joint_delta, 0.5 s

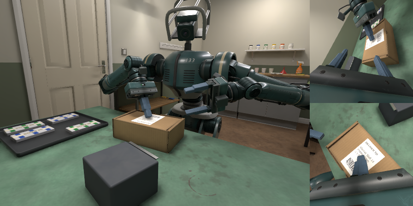R joints 71 17 -63 101 -109 80 6, 464 70 888, 20 52 -83, 94 -35 1, 0. L joints -20 72 17 137 -85 24 -88, 413 200 944, 65 -72 -22, -41 -9 -91, 79. Torso joints 259. Base. Camera 913 427 1070, -78 -57 -24, -59 81 2

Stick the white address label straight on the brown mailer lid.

R496515498574497521558500 L500499501501498500502500 B500500500
